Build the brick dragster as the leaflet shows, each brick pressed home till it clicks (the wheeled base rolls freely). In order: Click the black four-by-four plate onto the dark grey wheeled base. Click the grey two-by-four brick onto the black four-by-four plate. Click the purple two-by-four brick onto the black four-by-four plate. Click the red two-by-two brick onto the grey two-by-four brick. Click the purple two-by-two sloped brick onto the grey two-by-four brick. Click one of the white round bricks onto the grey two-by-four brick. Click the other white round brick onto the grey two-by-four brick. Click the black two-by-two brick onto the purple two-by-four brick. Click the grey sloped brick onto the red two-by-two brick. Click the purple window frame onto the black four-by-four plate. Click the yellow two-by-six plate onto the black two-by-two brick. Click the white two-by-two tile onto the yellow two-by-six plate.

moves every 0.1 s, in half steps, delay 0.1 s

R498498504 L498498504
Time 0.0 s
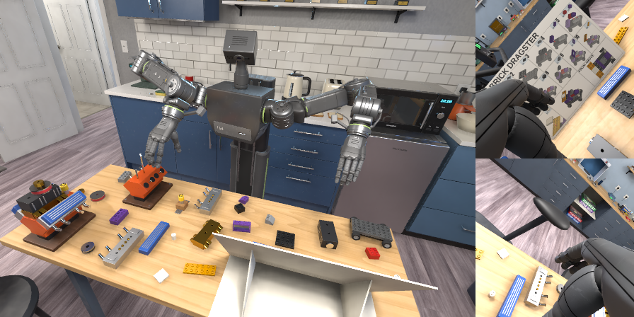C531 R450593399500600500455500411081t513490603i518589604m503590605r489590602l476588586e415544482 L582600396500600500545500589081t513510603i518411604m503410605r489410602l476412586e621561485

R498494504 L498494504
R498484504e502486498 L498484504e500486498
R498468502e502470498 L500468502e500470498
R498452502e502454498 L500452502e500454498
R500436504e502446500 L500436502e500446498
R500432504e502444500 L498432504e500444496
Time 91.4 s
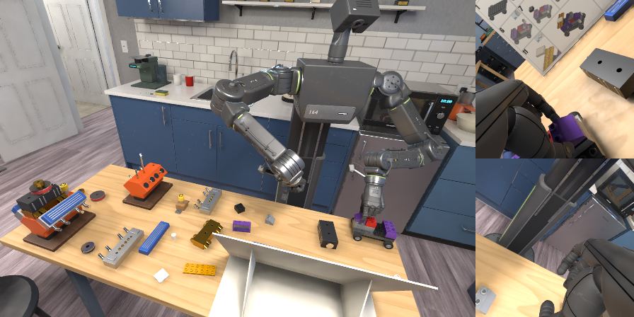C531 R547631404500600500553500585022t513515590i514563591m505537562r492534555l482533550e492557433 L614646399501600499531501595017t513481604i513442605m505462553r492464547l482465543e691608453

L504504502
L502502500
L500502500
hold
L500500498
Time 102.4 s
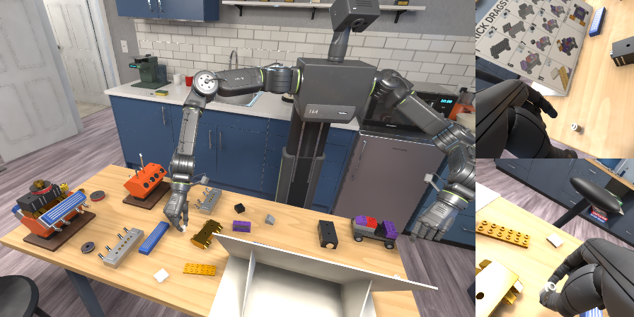C531 R465649386520598494464501407003t513529604i513553605m506538553r492535547l482535542e469557468 L634631364500600500584500553030t512490605i513432606m505464562r492466555l482467550e695587437

R667472505497450508500
R671482505498448506500
R675486507500446504500
R675490509500446504500
R675490509502446502500
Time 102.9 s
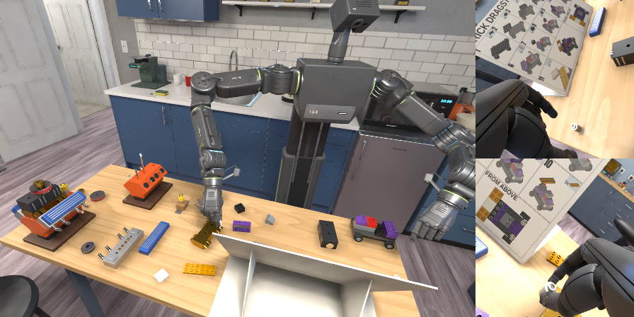C531 R496644386515599498496499400003t513529604i513553605m506538553r492535547l482535542e469560468 L634630364500600500584500554030t512490605i513432606m505464562r492466555l482467550e695587437

R675490511502448502500e525500434
R675490509502446500500
R675490509502446500500
R673492509502446500500
R673490509502448500500
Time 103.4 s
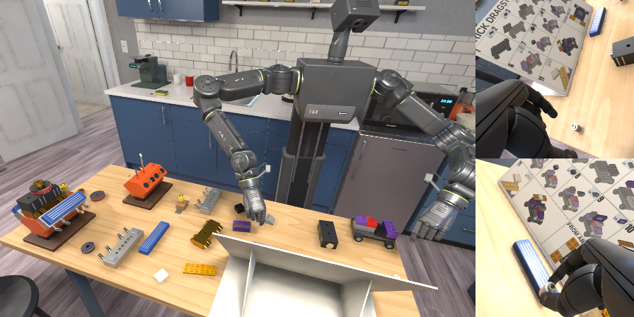C531 R529643388513599505531500405003t513529604i513553605m506538553r492535547l482535542e475560454 L634630364500600500584500554030t512490605i513432606m505464562r492466555l482467550e695587437

R673490509502448498500e568494399
R673490509504448498500
R673490509504448496500
R671492511504448496500
R671490511504448496500
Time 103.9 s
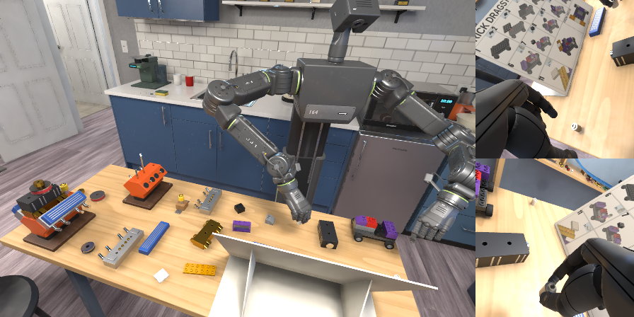C531 R562641389511599511562502421003t513529604i513553605m506538553r492535547l482535542e491559435 L634630364500600500584500554030t512490605i513432606m505464562r492466555l482467550e696587437

R671490509504448496500e633478406
R669490509504450496500e638486417
R665492507504452494500e633508434
R647494509502456494500
R625496509502462494500
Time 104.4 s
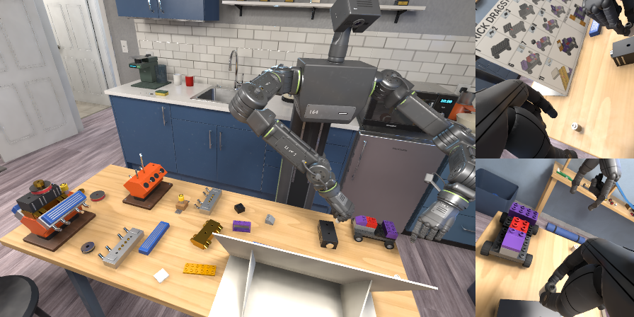C531 R595640390508598518584502447003t513529604i513553605m506538553r492535547l482535542e516558420 L635631364500600500584500554030t512490605i513432606m505464562r492466555l482467550e696587437

R591500509502472494500
R563502507502482496500
R535502505
R516502505500496498500
hold
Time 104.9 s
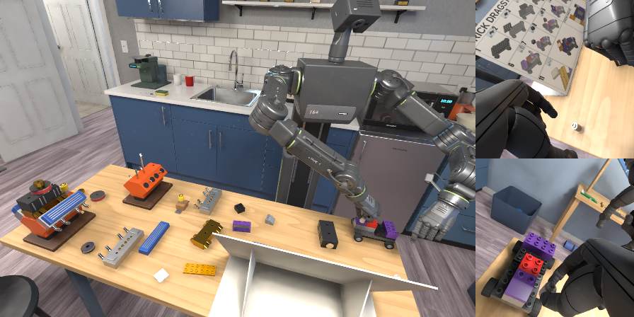C531 R611640391508598520592501461003t513529604i513553605m506538553r492535547l482535542e525564417 L635631364500600500584500554030t512490605i513432606m505464562r492466555l482467550e696587437

hold
hold
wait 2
R496498502
R494500502
R492500503
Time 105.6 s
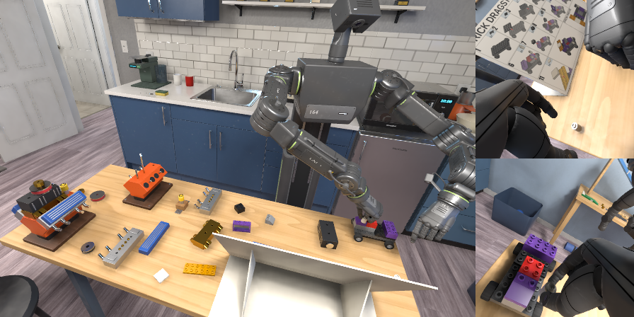C531 R611641391508598520592500461003t513529604i513553605m506538553r492535547l482535542e525564417 L635631364500600500584500554030t512490605i513432606m505464562r492466555l482467550e696587437

R494500502
hold
hold
R494508504500500498500
R492520507
R492538507500500496500
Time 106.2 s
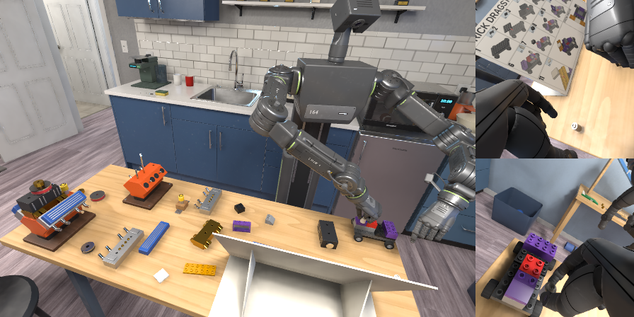C531 R610642391509598520592500461003t513529604i513553605m506538553r492535547l482535542e524566418 L635631364500600500584500554030t512490605i513432606m505464562r492466555l482467550e696587437

R494550506
R496548504
R498540504e508528505
R498526506
R501514508
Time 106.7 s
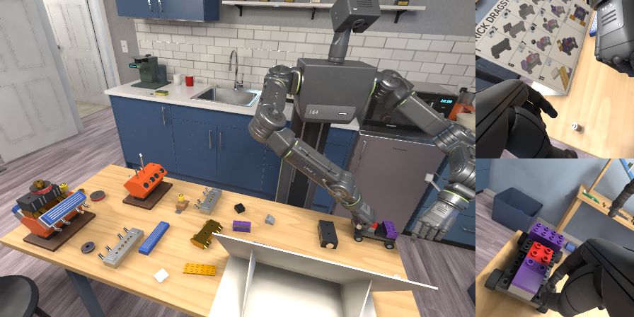C531 R609650392510597520592499461003t513529604i513553605m506538553r492535547l482535542e525572419 L635631364500600500584500554030t512490605i513432606m505464562r492466555l482467550e696587437

R501508510
R501506508
hold
R498502502
Rt501511497i502487496r499501500
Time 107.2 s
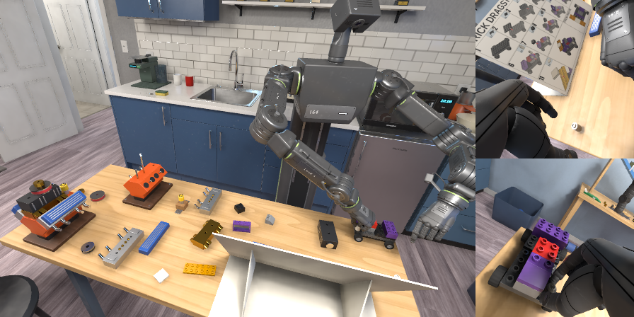C531 R610652393510597520592499461003t513529604i513553605m506538553r492535547l482535542e525572419 L635631364500600500584500554030t512490605i513432606m505464562r492466555l482467550e696587437

hold
hold
R498494502
R498490502
R498490500
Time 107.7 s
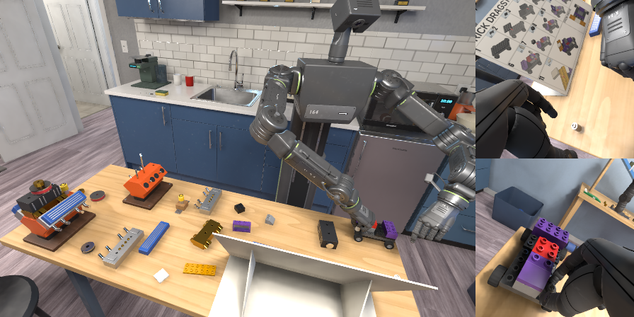C531 R610652392510597520592499461004t513529605i513552605m506538553r491536547l482535542e525572419 L635631364500600500584500554030t512490605i513432606m505464562r492466555l482467550e696587437

hold
R500498502
R500504504
R500506506
R500506504
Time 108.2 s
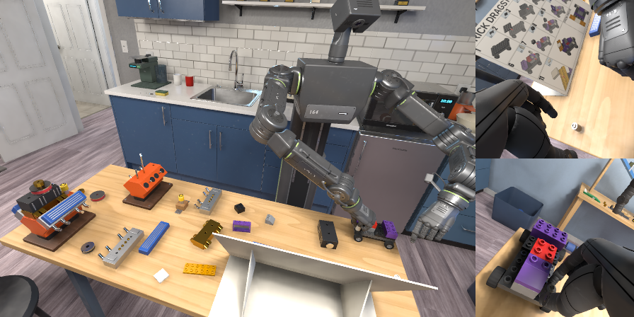C531 R610651392510597520592499461004t513529605i513552605m506538553r491536547l482535542e525572419 L635631364500600500584500554030t512490605i513432606m505464562r492466555l482467550e696587437

R500506504
hold
hold
hold
hold
